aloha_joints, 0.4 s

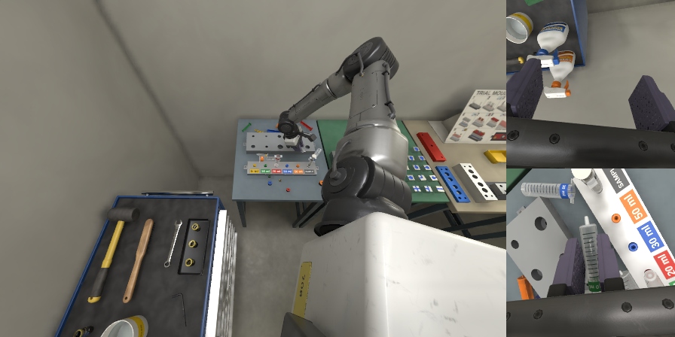R joints 25 98 -81 101 85 -64 15, 134 -632 150, -49 -7 -87, 10 99 -13, 17. L joints 16 107 6 113 114 -103 25, 338 487 578, 0 0 -100, 0 100 0, 94. Torso joints 552. Base. Head -71 60. Camera 182 -64 825, 16 -48 -86, -95 -32 0
[0.273, 1.867, 0.103, 1.977, 1.995, -1.794, 0.429, 1.00, 0.436, 1.706, -1.410, 1.769, 1.487, -1.116, 0.255, 0.18, 0.552, 0.000, 0.000, 0.000, -1.241, 1.040]

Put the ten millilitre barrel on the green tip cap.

[0.269, 1.870, 0.107, 1.974, 1.998, -1.794, 0.427, 1.00, 0.498, 1.758, -1.535, 2.039, 1.249, -0.801, 0.831, 0.10, 0.551, 0.000, 0.000, 0.000, -1.239, 1.040]
